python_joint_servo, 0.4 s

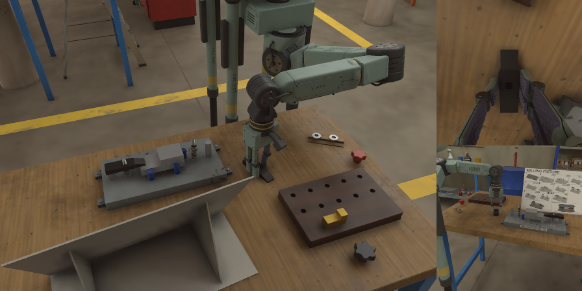R joints -26 107 82 120 71 88 -110, 554 -243 20, 0 0 -100, 27 -96 0, 32. Torso joints 558. Base. Camera 1218 -601 731, -72 26 -65, 36 93 -2
arm.servo_j([-0.450, 1.869, 1.436, 2.087, 1.247, 1.540, -1.928])
arm.gripper.move(0.032)
torso.move(0.558)
base.move(0.000, 0.000, 0.000)

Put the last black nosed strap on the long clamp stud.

arm.servo_j([-0.368, 1.883, 1.332, 2.020, 1.188, 1.642, -1.681])
arm.gripper.move(0.020)
torso.move(0.559)
